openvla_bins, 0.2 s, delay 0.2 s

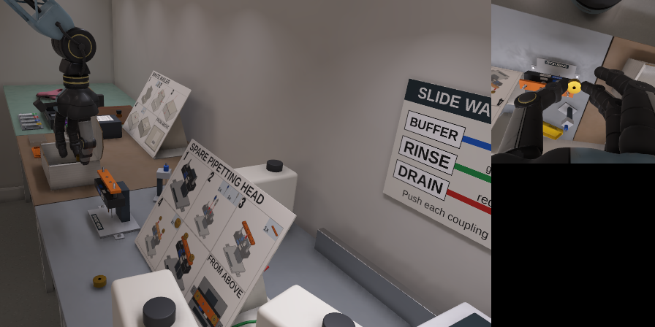R -431 -27 1070, -8 93 37, -65 -33 68, 22, tips 0 -21 177, 30 46 178, 0 24 178, -30 46 178. Camera 592, 8 -93 -37

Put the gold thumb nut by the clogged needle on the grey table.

119 133 125 121 195 156 12 128 128 128 128 128 128 128 128 128 128 128 128
